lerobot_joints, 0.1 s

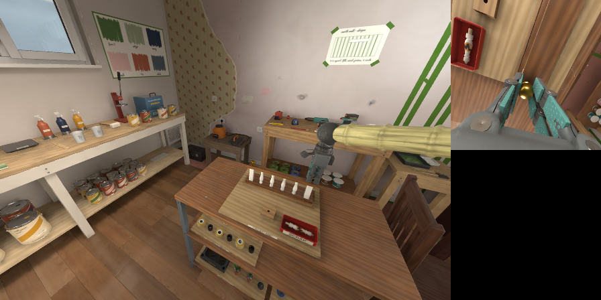R joints 121 35 55 92 -65 -75 -38, 813 -187 949, 0 1 -100, 99 -11 0, 23. Torso joints 532. Camera 136 29 1408, 83 28 -47, 32 -95 0
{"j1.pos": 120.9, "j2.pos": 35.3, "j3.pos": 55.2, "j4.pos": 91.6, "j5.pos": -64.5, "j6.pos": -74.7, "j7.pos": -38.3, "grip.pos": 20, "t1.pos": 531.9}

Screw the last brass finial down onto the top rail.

{"j1.pos": 122.8, "j2.pos": 33.7, "j3.pos": 51.8, "j4.pos": 91.2, "j5.pos": -61.9, "j6.pos": -73.0, "j7.pos": -14.5, "grip.pos": 16, "t1.pos": 531.7}
